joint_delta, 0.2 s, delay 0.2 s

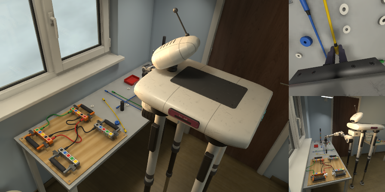R joints 88 99 -111 80 -78 71 79, 610 -467 48, 0 -1 -100, -100 2 0, 12. Torso joints 579. Base. Camera -239 837 1155, 44 -67 -60, -80 -59 7

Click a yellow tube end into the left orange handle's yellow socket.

R529601586556572587525488 T502 B500500500
